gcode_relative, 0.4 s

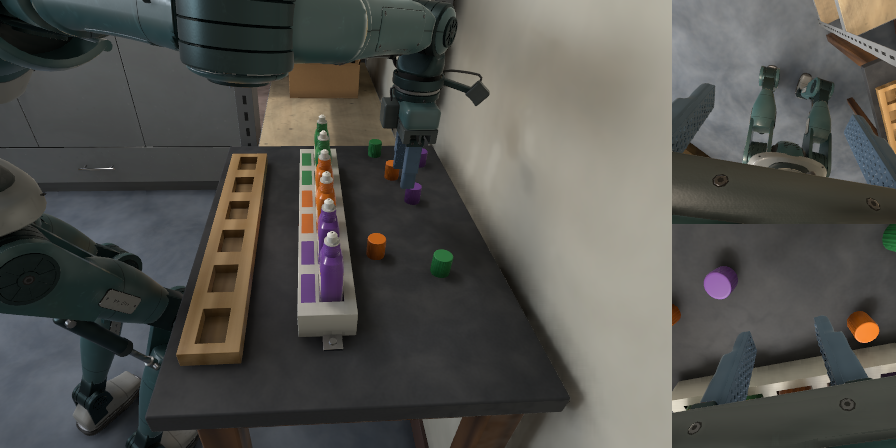R 338 -566 98, -1 1 -100, -79 -62 0, 51. L 398 124 439, 0 0 -100, 0 -100 0, 110. Base. Camera -197 -791 420, 67 44 -60, 56 -83 3

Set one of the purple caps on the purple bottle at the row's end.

T1 G91 G1 X61.5 Y5.8 Z-34.2 A-0.4 B0.1 C0.7 S50.5
